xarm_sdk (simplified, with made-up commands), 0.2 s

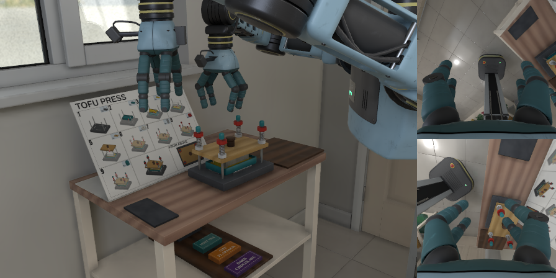R 407 -173 274, 0 1 -100, 86 -50 0, 60, tips 18 -38 131, 19 38 131, -19 38 131, -19 -38 131. L 495 87 346, 0 0 -100, 0 -100 0, 112, tips 19 66 131, 19 -66 131, -19 -66 131, -19 66 131. Base. Camera 335 778 489, 11 -95 -31, -99 -10 -3
right.set_servo_cartesian([406.9, -172.8, 273.7, -179.9, -0.5, 59.7])
right.set_gripper_position(456)
right.move_thumb(18.3, -37.9, 130.8)
right.move_index(18.6, 38.2, 131.1)
right.move_middle(-18.6, 38.0, 130.9)
right.move_ring(-18.6, -38.2, 131.4)
left.set_servo_cartesian([495.1, 87.0, 346.2, -179.9, 0.1, 0.0])
left.set_gripper_position(850)
left.move_thumb(18.6, 66.1, 131.0)
left.move_index(18.6, -66.1, 131.0)
left.move_middle(-18.6, -66.1, 131.0)
left.move_ring(-18.6, 66.1, 131.0)
base.move(0.0, 0.0, 0.0)

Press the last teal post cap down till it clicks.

finish()
